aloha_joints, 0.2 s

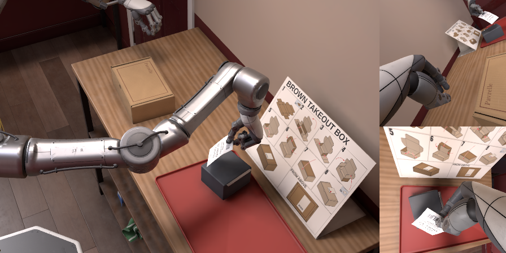R joints 79 37 -45 49 69 -109 56, 759 -290 205, -55 29 -78, 64 -46 -62, 0, tips 17 43 133, 18 55 135, 7 49 68, -11 47 60. L joints 93 77 -123 82 21 33 73, 734 368 193, 25 -28 -93, -61 70 -37, 8, tips 16 -38 135, 25 -62 135, 7 -63 135, -11 -63 131. Torso joints 717. Base. Camera 240 -1243 1333, 27 66 -70, 92 -38 -1
[1.626, 1.350, -2.151, 1.437, 0.368, 0.569, 1.270, 0.08, 0.016, -0.038, 0.135, 0.025, -0.062, 0.135, 0.007, -0.063, 0.135, -0.011, -0.063, 0.131, 1.373, 0.649, -0.783, 0.861, 1.201, -1.909, 0.969, 0.00, 0.017, 0.043, 0.133, 0.018, 0.055, 0.135, 0.007, 0.049, 0.068, -0.011, 0.047, 0.060, 0.717, 0.000, 0.000, 0.000]

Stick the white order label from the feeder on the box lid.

[1.626, 1.350, -2.151, 1.436, 0.369, 0.570, 1.270, 0.08, 0.017, -0.038, 0.135, 0.025, -0.062, 0.135, 0.007, -0.063, 0.135, -0.011, -0.064, 0.132, 1.403, 0.598, -0.814, 0.841, 1.221, -1.925, 0.751, 0.00, 0.018, 0.057, 0.128, 0.020, 0.043, 0.130, 0.007, 0.049, 0.068, -0.011, 0.047, 0.060, 0.717, 0.000, 0.000, 0.000]
